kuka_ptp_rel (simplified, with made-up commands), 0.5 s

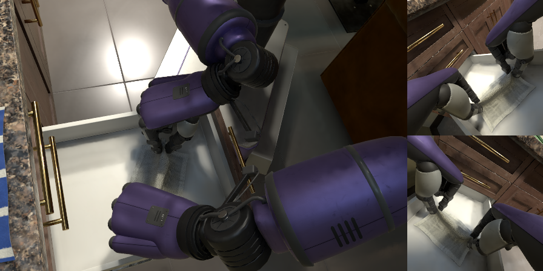R joints 11 -1 -45 98 -34 -113 106, 561 -117 542, 10 3 -99, 33 -94 1, 0, tips 29 66 219, 31 93 221, 11 79 109, -18 75 98, -39 73 89. L joints 78 4 -118 53 -43 35 111, 748 -86 544, -5 0 -100, 1 100 -1, 0, tips 26 -65 219, 29 -92 220, 11 -79 109, -18 -75 98, -39 -74 89. Torso joints 416. Camera 915 -58 1373, -45 4 -89, -29 94 19

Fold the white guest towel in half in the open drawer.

R: PTP_REL {A1 2.90, A2 4.82, A3 -4.57, A4 3.13, A5 -2.42, A6 -1.86, A7 -6.04}
L: PTP_REL {A1 0.72, A2 5.40, A3 2.25, A4 8.85, A5 1.00, A6 -10.43, A7 2.22}
